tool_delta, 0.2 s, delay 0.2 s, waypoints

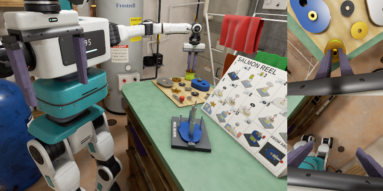R -194 186 397, 0 100 0, -53 0 -85, 128. L 319 396 1175, 0 100 0, -99 0 14, 20. Base. Camera 476, 1 45 89, 100 -1 0

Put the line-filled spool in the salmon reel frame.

L500501491499499500489 B499500500
